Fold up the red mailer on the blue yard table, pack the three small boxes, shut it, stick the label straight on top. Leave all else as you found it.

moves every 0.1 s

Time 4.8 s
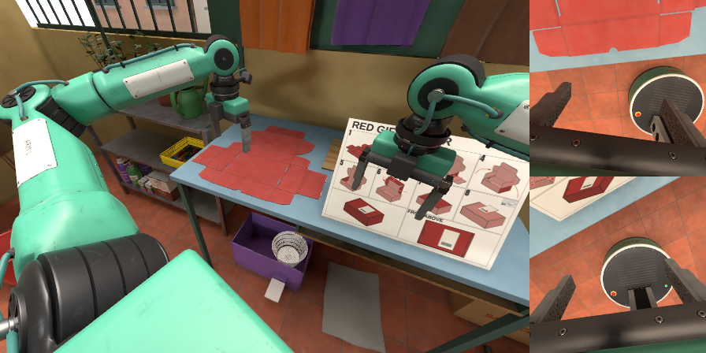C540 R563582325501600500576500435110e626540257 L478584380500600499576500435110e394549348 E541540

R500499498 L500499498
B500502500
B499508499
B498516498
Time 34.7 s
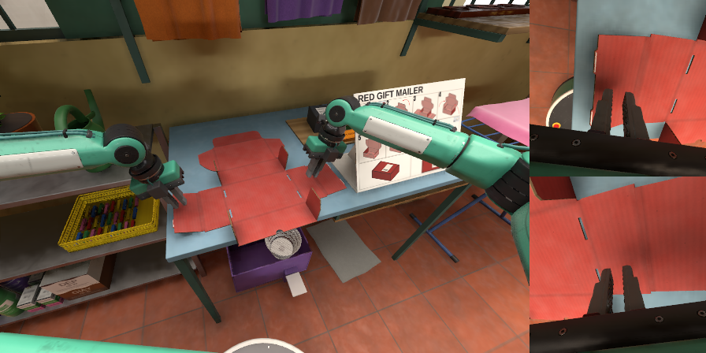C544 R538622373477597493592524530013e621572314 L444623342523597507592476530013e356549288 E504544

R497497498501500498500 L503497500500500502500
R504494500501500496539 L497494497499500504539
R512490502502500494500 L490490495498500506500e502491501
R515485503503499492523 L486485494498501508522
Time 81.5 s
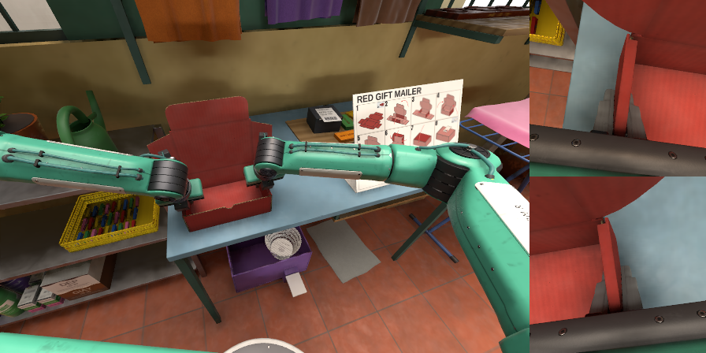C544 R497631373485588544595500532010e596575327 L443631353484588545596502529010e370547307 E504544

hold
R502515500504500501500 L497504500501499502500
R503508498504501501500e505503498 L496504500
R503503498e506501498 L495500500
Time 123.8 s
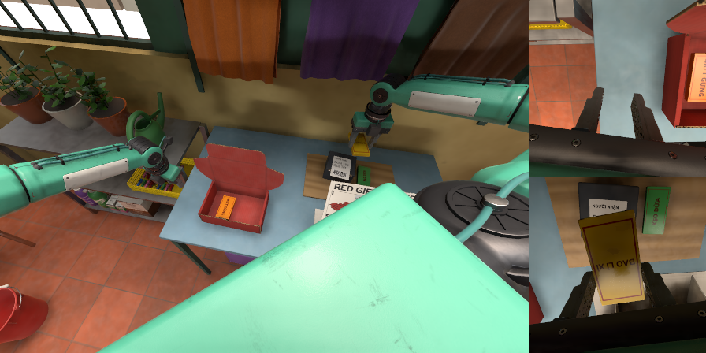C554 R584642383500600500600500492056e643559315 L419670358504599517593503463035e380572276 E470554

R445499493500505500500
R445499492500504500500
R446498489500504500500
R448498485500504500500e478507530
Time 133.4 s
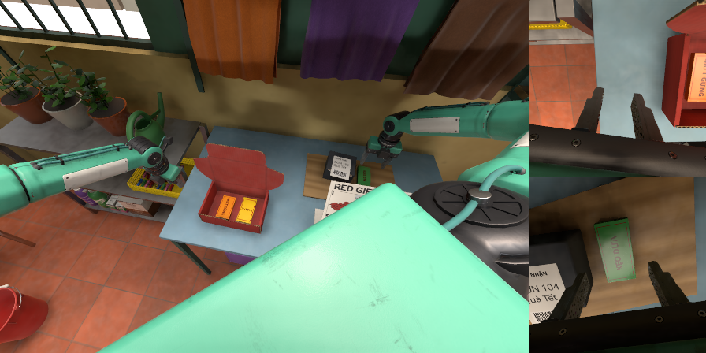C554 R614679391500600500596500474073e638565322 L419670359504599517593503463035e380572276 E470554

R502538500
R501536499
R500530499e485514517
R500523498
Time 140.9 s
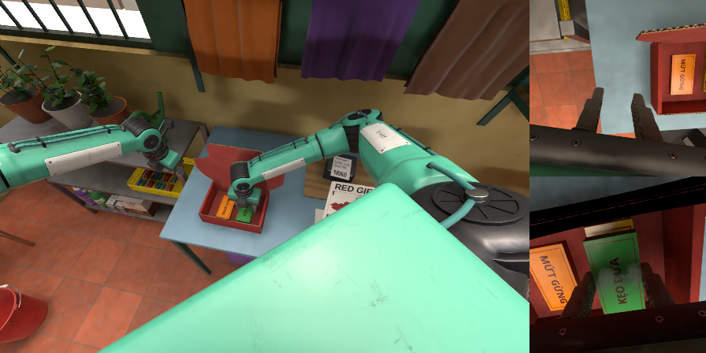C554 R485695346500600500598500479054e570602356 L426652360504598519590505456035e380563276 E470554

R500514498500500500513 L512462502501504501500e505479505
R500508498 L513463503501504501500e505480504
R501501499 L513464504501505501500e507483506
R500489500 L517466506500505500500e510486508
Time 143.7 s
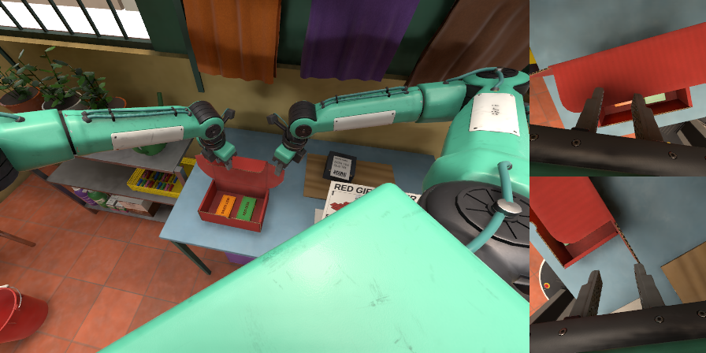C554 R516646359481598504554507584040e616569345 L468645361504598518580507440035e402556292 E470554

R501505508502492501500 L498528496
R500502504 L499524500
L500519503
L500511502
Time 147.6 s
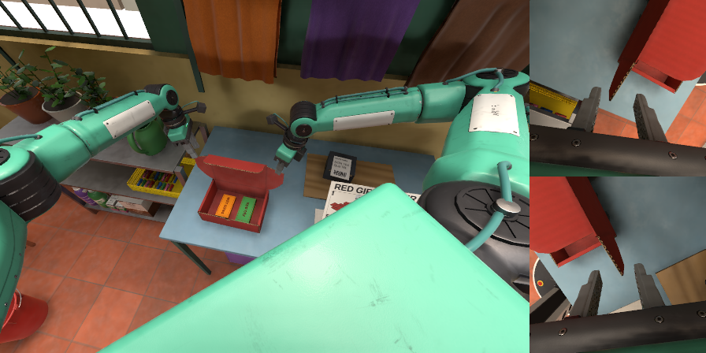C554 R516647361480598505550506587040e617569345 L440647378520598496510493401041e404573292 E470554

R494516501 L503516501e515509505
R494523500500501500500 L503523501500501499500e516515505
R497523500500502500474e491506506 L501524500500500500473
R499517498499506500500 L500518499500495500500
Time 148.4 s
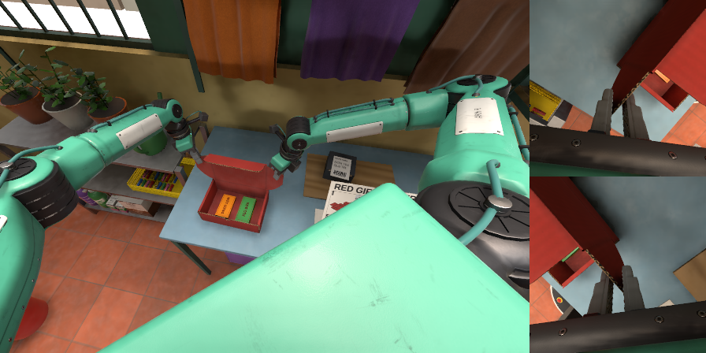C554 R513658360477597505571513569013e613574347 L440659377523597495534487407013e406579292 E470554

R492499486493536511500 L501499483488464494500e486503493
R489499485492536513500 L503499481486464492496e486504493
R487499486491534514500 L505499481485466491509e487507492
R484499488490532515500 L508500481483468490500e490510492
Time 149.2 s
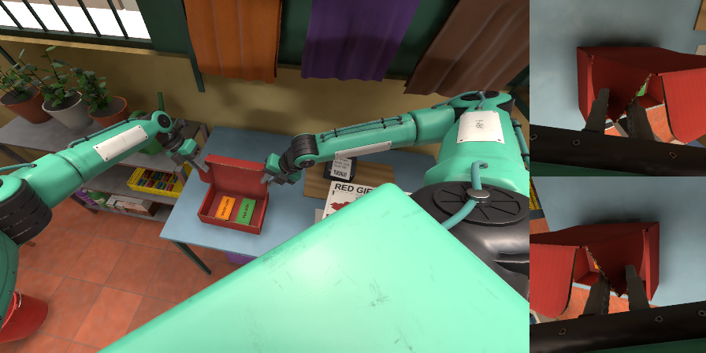C554 R502657353450586512584551484020e618580342 L448659365549586489583449478021e396583286 E470554

R483503501492515508500 L516498494489485495500
R488503500495509505500e492505505 L510499496493491497500
R497503499497503502510 L502499499
R511501497499499502503 L489498503500501498510
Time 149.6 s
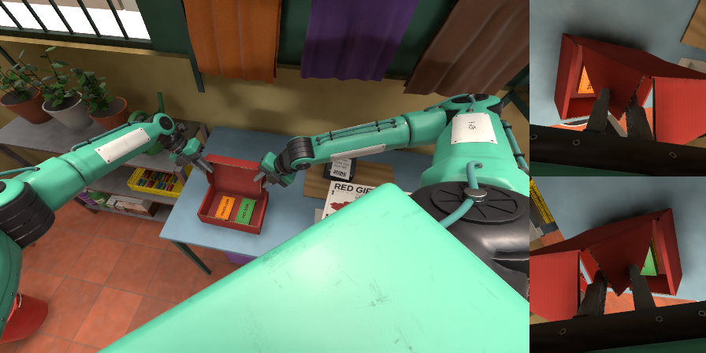C554 R498657353446583513578555469029e616582344 L452658364554583488583445495020e396584286 E470554

R524494496501498502509 L477494507500502498518
R529485496501500502500 L474485509499500498500e506494504
R525476498499503503531 L478475509498497498525e505488506
R514470503496506503500 L489469509496494500500
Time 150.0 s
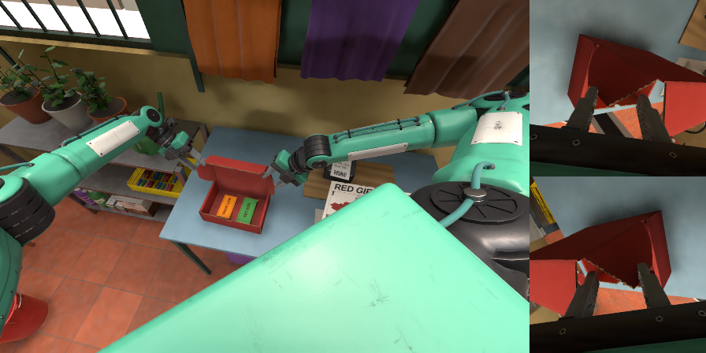C554 R508652353444582513575557468059e626575336 L442653368556582487582443496059e396582286 E470554

R503469508494509501529 L501469509494491501529
R494474513493510500500 L510475509494490503500
R489480515493509500527 L518482508494491503527
R488487515494508499500 L519490507495492504500
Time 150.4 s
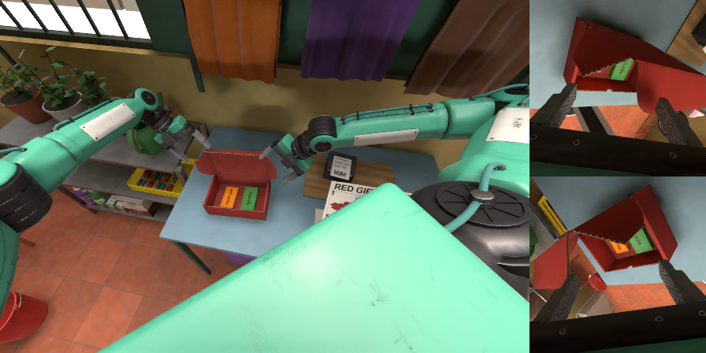C554 R508642358445583513570554453108e627572335 L445643372555582487583446512108e400577289 E470554

R492493513495508498500 L513493508496492505500
R494502509496505497500 L509502505497494505500
R496510506497503497500 L507509503499497504500
R498509502 L502509501
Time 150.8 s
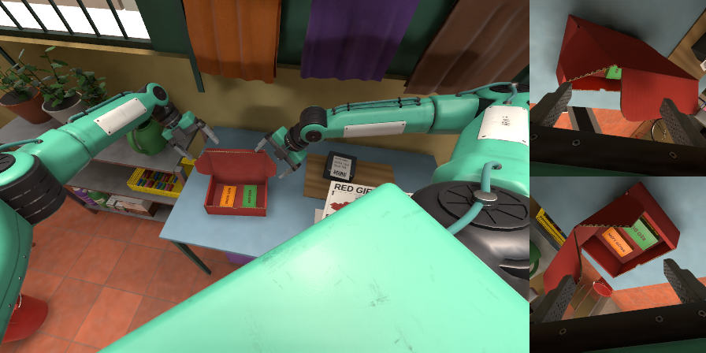C554 R505642363449585511568548444109e622574339 L449643375551585488585452522109e405576292 E470554

R499504500500501499500
hold
hold
hold
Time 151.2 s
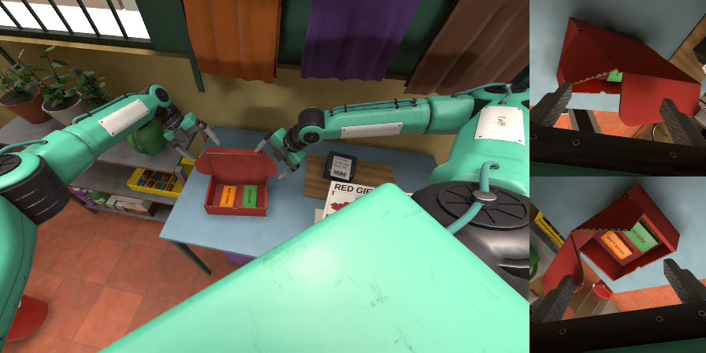C554 R505644363450586512567547443109e622574340 L449644376551585488585452522109e405576292 E470554

hold
R501497507500497501500 L497497501500496500500
R501494517500493501500 L493494504500493499500
R502491529501489502500 L488491508500490498500e498495498
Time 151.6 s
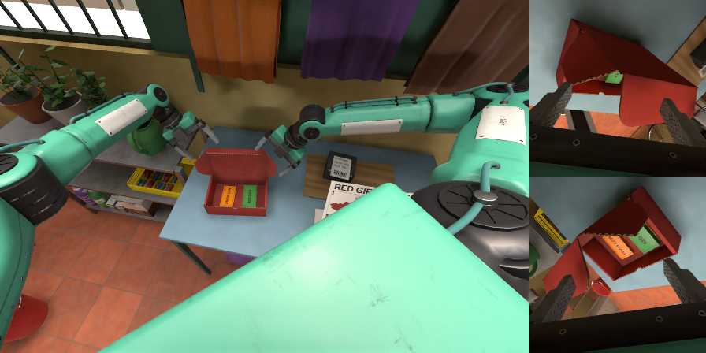C554 R505643367449585509570548446109e622574340 L448644377551585491584452526109e404576292 E470554

R502491535501487502500 L487491510501488499500
R501502533500490498500 L490503511501489503500
R499515524499494494494e480505516 L496517509500492508494
R497522513499498490500 L501524504499495511500
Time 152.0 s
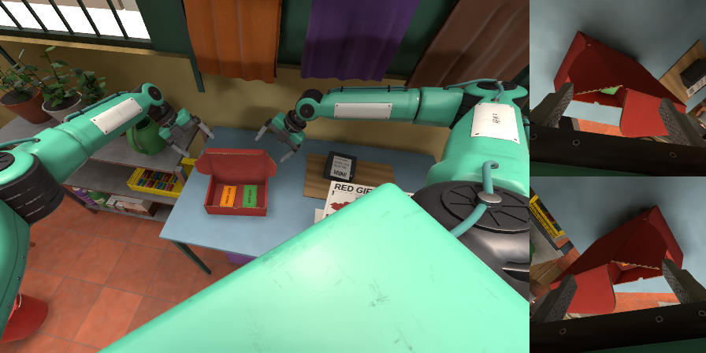C554 R506644380450587502578545456103e617574344 L444645382549587498581455538103e405575292 E470554

R498521504499500487497 L502520500500497512497
R498517497500501488500 L501516496501499511500
R497511496500501491496 L501510496501499508496
R494506495499503495500 L505505495499497505500
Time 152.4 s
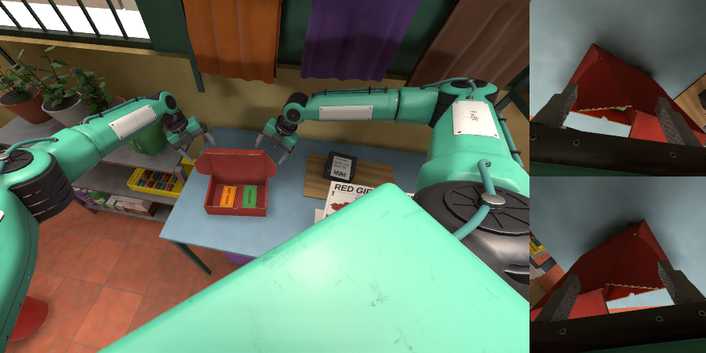C554 R505652381464593501584532456096e610577348 L445653381536593499586468540096e408575294 E470554

R490503496498506498495 L510502494498494502495
R487501496498507500500 L514501494498493500500
R485500496498507500496 L514500494498493500496
R483500495498506500500 L515500494498494500500
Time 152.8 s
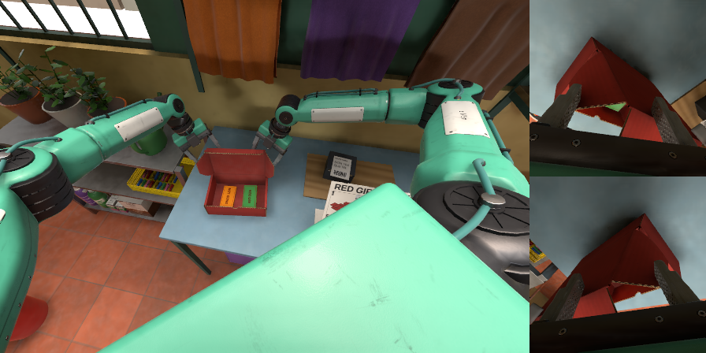C554 R500653379466594501580530447087e605578351 L450654380534594500582471549087e408574294 E470554

R483500496498506500500 L515500494498494500500
R485500497498505500500 L514500496498495500500
R488500497499504500500 L512500496499497500500
R492502491 L508502490e499499500
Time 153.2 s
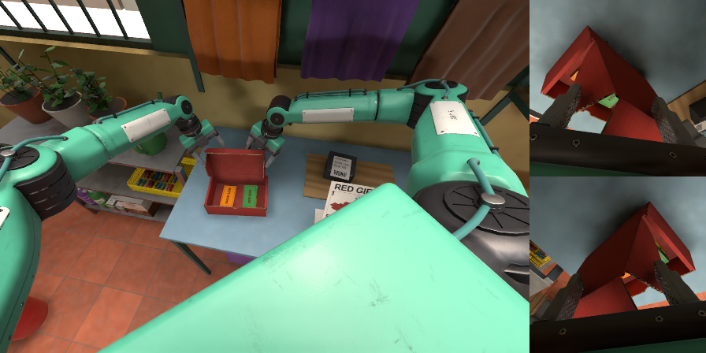C554 R494654378466594501576527441087e600580353 L456655379533594499579473555087e410574294 E470554

R496504484500500501497 L503505483500499499497e490499497
R498508478500500501497 L499508478e485500494
R499510477 L498510477
R499510481 L499509481
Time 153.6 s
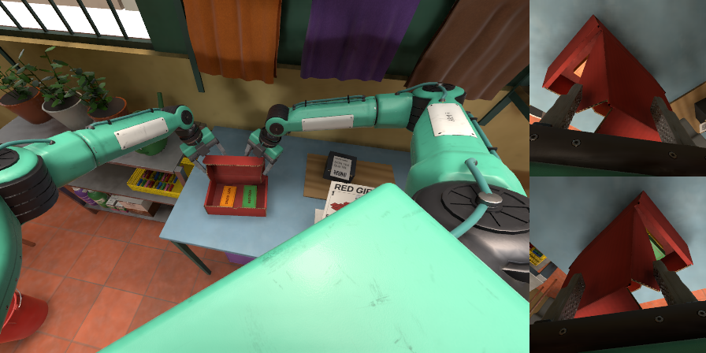C554 R493657371466594501576528441084e601582353 L456658372534594500578472556084e403572292 E470554

R499507487 L500508486
R499504493 L500504492
R499501496
hold
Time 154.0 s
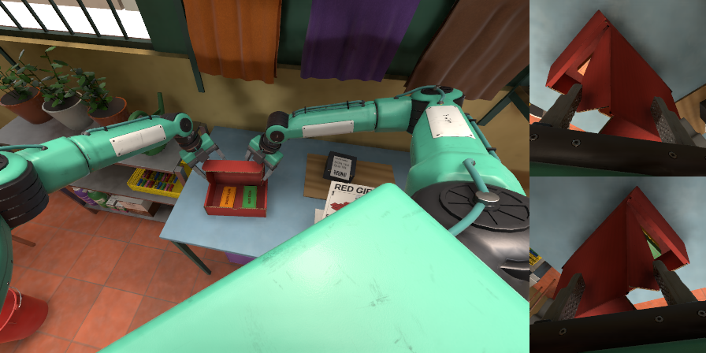C554 R493659368466594501576528441084e601583352 L456660368534594500578472556084e401573290 E470554

hold
R499504493 L500504492
R499509487e497502501 L500509487
R499514484 L500515484
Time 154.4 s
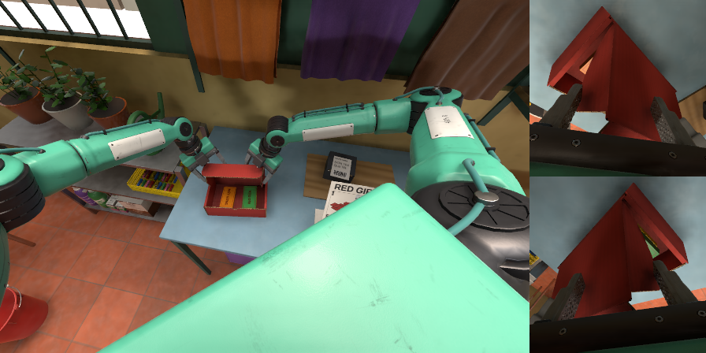C554 R493662365465594501575528441085e601583352 L456663365534594500578472556084e399574289 E470554

R499517484 L499518484
R500520486 L499521486
R500521489 L499520489
R500519492 L500518492
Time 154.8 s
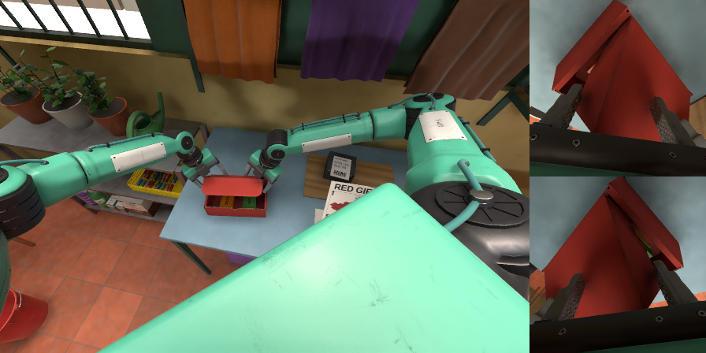C554 R493670360465594501575529441084e600587352 L456671361534594499578472556084e397578288 E470554

R499516494 L500515494e505508502
R499512496 L500511496e505506502
R499508497500500499500 L500508498
R500505498
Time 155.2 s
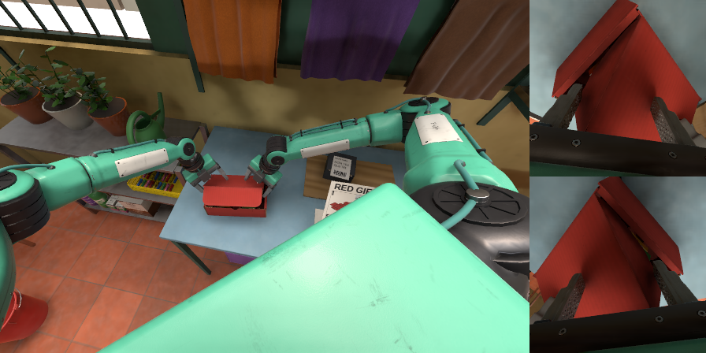C554 R493674359465594501575529441085e599589352 L456675360534594499578472556084e397580287 E470554

L499501499
hold
hold
L500499499
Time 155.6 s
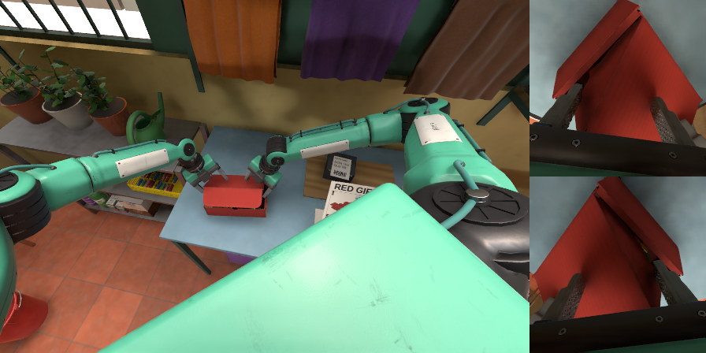C554 R493675359465594501575528441085e599590352 L456676360534594499578472556084e398581287 E470554

R500500499500500499513 L500499499500501501505
R503496500 L499499499501503501500
R507492500501500499519 L497499499502505502510
R508483493503497497500 L494499498502508504500
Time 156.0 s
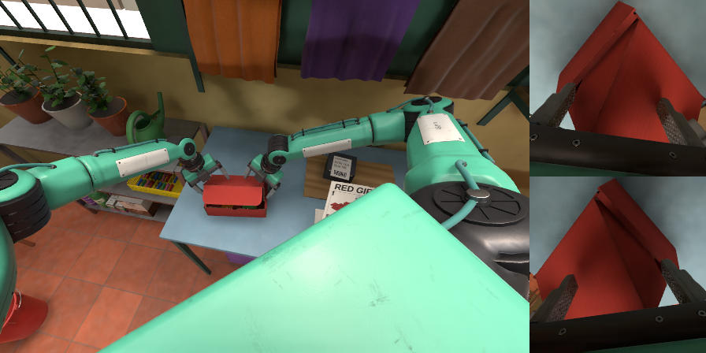C554 R495673359466594501576528441104e600589351 L455676360532595499582473551100e398580287 E470554

R508477484506492494497 L493499498503510505507
R506473478508489491500e496487506 L492499498503510505500
R503474475508488490493 L493499498503509505503
R495479472509489488500 L494499498502507504500
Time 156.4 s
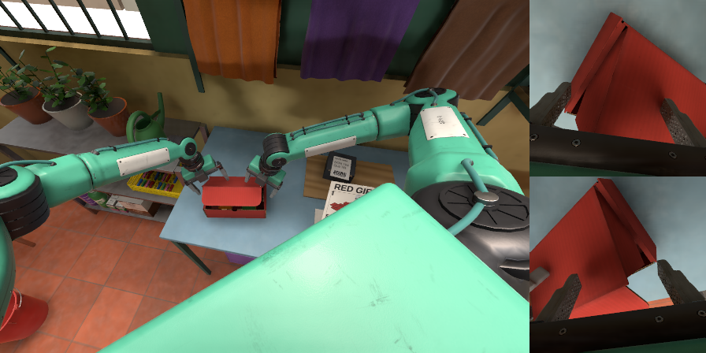C554 R497663351477597508587524457094e600584353 L453675360526597499589477538110e398579288 E470554

R487485470510491487492 L496499498501505503500
R479490468510492487500 L497500499501503502500
R476494468510493486494e438511518
R477500471509495487500e437511514
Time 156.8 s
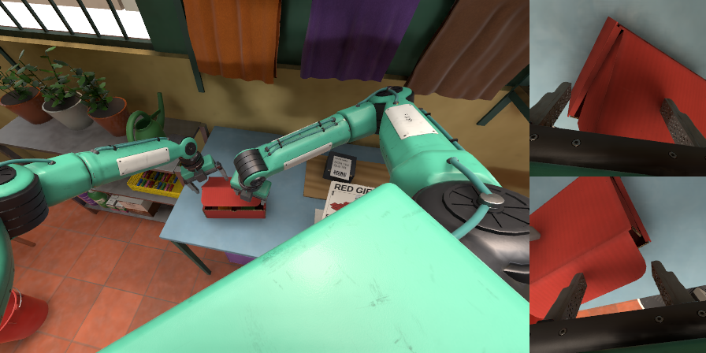C554 R489659338494598521594512470080e580587359 L452675360524597499591478535110e398578288 E470554

R481506476508496490500e445510508
R489512486505498494500
R496515494
R500511498
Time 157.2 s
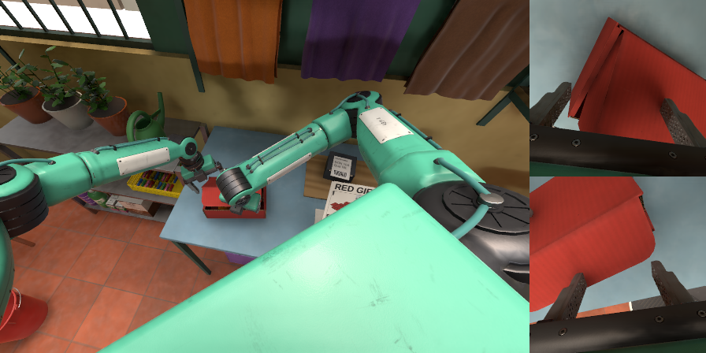C554 R485664333501596527596507472080e566592361 L452675360524597499591478535110e399578289 E470554

hold
hold
hold
R499505503499497500500 L498498493500498500500
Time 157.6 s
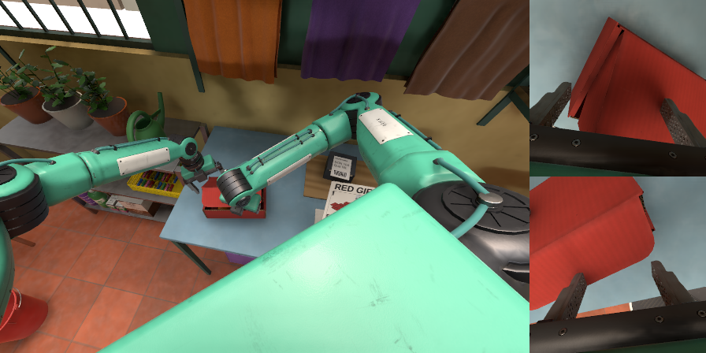C554 R485665333500597526596507473080e566592361 L452675360524597499591478535110e399578289 E470554

R497511507499496500500 L496496489500496500500
R498515508500497500500 L496497490
R499516507 L498500494
R500516507 L499503496
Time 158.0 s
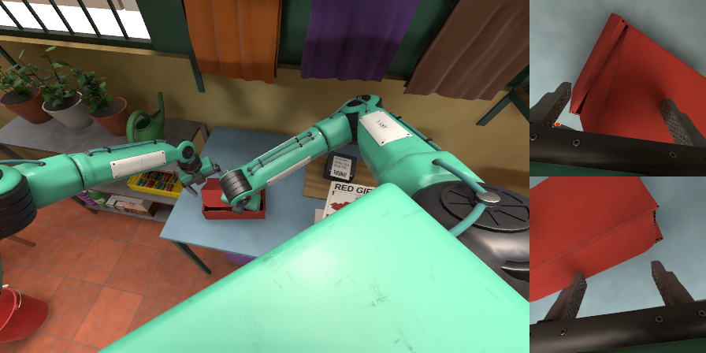C554 R485671337499597526597507476080e567594360 L451675357524597500590478538110e396576287 E470554

R500516508 L500503496
R500513509 L500502496
R500509511 L500502497
R500505510e499497501 L500502497
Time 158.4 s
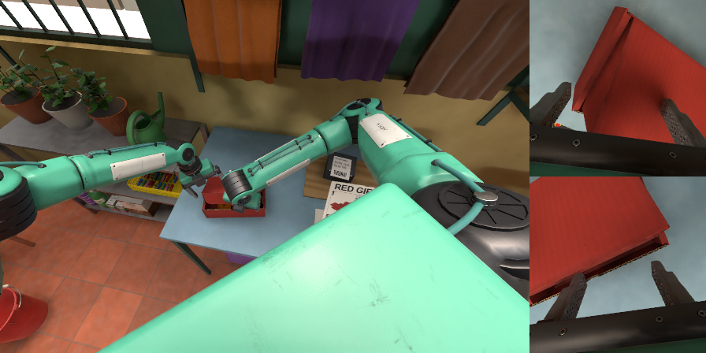C554 R484676341499597525597507477080e568596359 L451676356524597500590478538110e395577287 E470554

R500504507 L500502497
R500504503 L500503495e502500501
R500506500 L499505494
R500506497 L499507494
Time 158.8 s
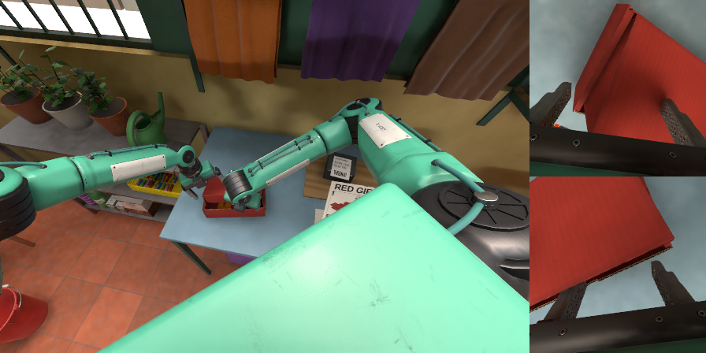C554 R484679342499597525597507477080e568595359 L451678355524597501589477539110e395577287 E470554

R500507494 L499509493
R500507492 L499512493
R499506491 L499513493
R499504492 L499512494
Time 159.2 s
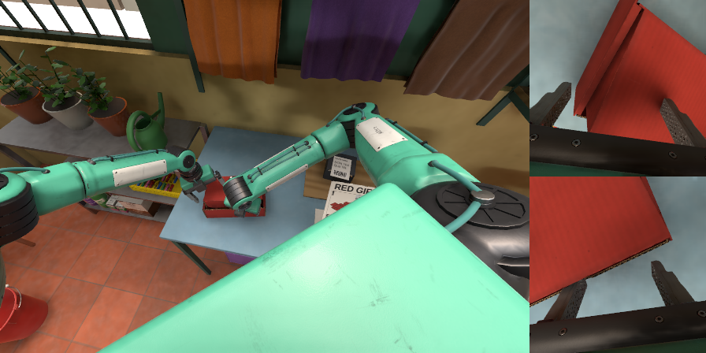C554 R485682339500597525597506477080e566598358 L451681354525597501589477539110e395579286 E470554

R499502494 L499510495
R499500496
hold
hold
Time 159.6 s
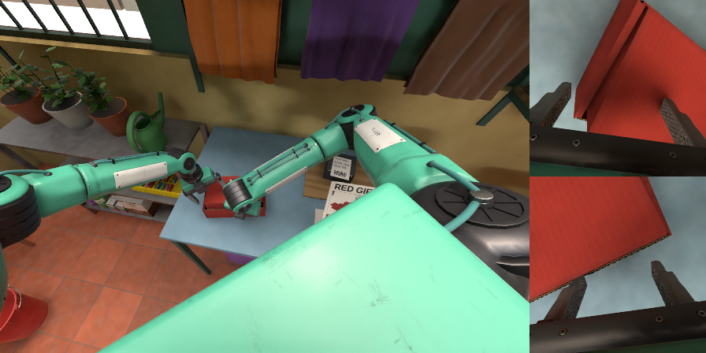C554 R485683338500597525597506477080e566599358 L451683353525597501589476538110e395581286 E470554

hold
R503492491 L497504499499499502500
R508485484501498500493 L496505500499498502500
R520479488500492498500e515485504 L496506500500498501500
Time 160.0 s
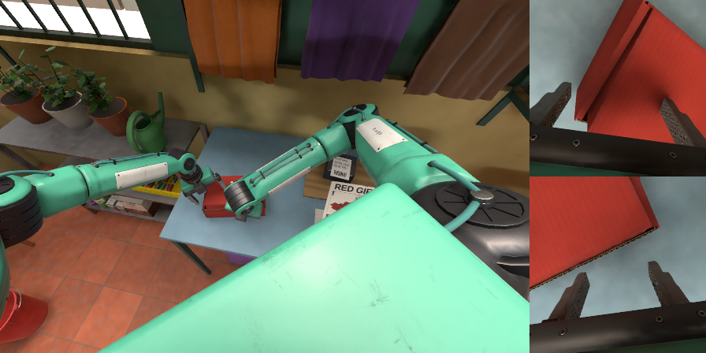C554 R487680334499597526598506479073e567599358 L451684353525597500589477540110e396581286 E470554

R532475498500486497493e528474505 L498506499500499501500
R538472505500483496500e537468504 L498507499
R539473507500483496494 L499507499
R535476507500484496500 L499507500
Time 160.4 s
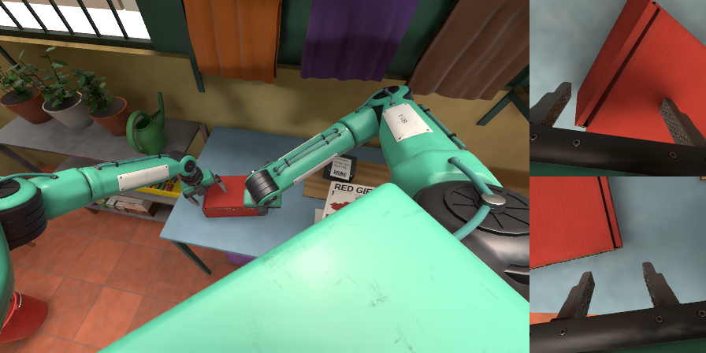C554 R503669337498597526600501503060e581587359 L450687353524597501589477540110e396583286 E470554

R530480508500486496503 L499507500
R520488519500488495500
R511496532501488495504 L499502499
R508500544501487494500e510481500
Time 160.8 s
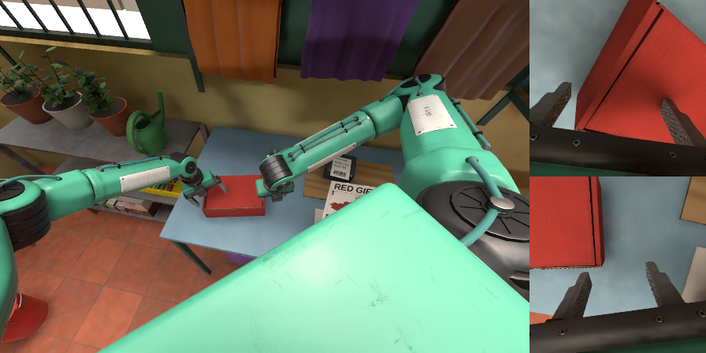C554 R510665347500596526597494522067e593579358 L450688353524597501589477540110e396584286 E470554

R509500550501485494505e508480500
R513499552501484493500 L499496499
R518500551501483493506 L499489499
R524500548501481493500 L499478499e496484501
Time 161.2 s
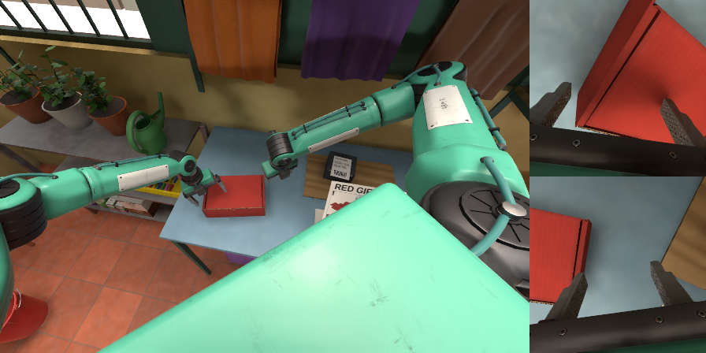C554 R516665369503596528589485544078e598572356 L450685353524597500589478541110e396583285 E470554

R531499543502480492505 L496471497500501501500e494478502
R539499535502480491500 L483468495501504504500
R545500527501481491505e526490486 L469470492501509506500
R550500519501482492500e529491482 L459474491501512507500
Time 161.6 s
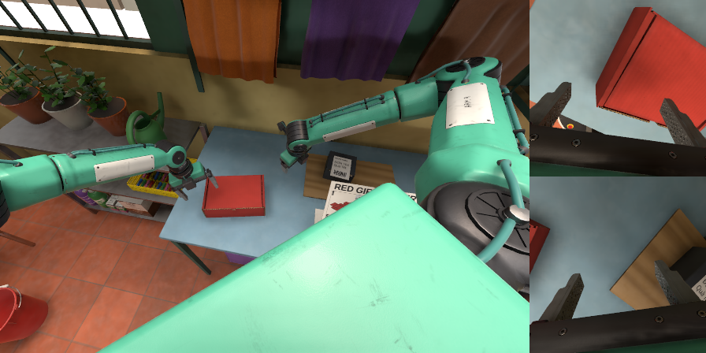C554 R533666383506595531570474566088e608567351 L441673351518598500593483532110e390572284 E470554

R552499512501482492504e533491478 L455478490501513508500
R555500504501483492500e535493474 L454480489501513508500
R555499499500485493504 L455479489501513508500
R555500495500486493500 L459481491501512508500
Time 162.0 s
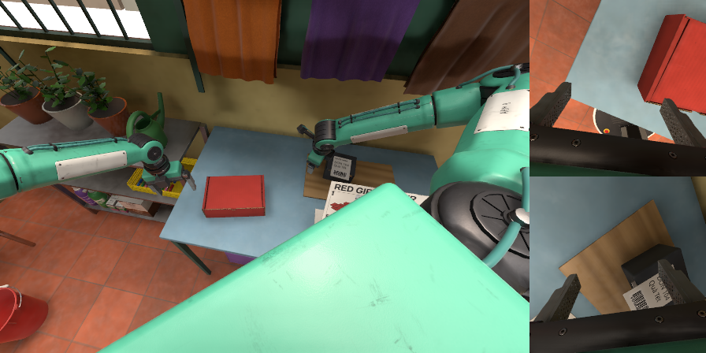C554 R556666386509594533549467580096e623564340 L423665347507600499599493514110e382563278 E470554

R554499493500487493503 L464483492501510507500
R551499493500488494500 L472487494500508505500
R546499493500489495500 L480491495500505504500
R535500494500492496500e513500483 L490496497e500495500
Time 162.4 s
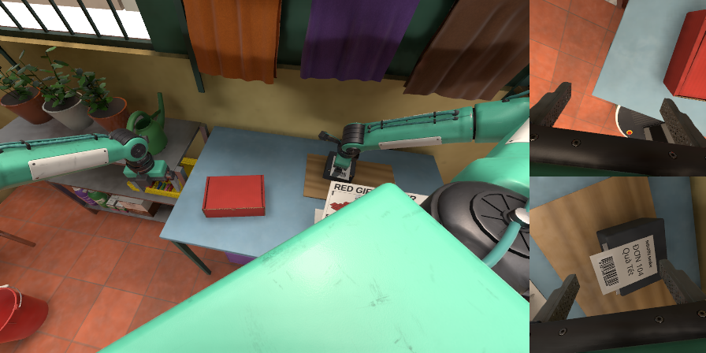C554 R577666384510593535532464588099e636564325 L412661346500600500600500504110e377558274 E470554

R524499495500495497500e511500484
R512498497500497498500
hold
hold
